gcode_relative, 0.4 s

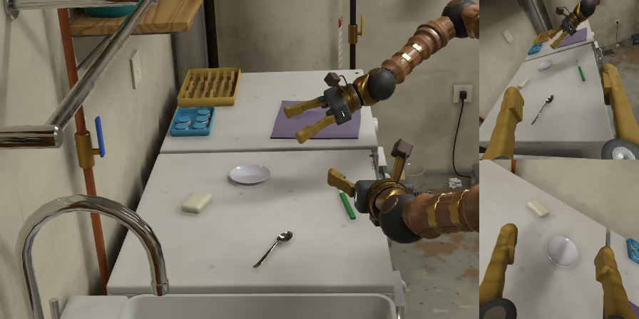R 534 -316 153, 91 18 -36, 24 -96 14, 100. L 407 127 239, 19 -97 -17, -98 -17 -10, 100. Camera 497 1319 849, 9 -90 -43, -100 -8 -6

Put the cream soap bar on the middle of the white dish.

T1 G91 G1 X70.9 Y38.0 Z-15.4 A1.5 B6.5 C-12.4 S100.0
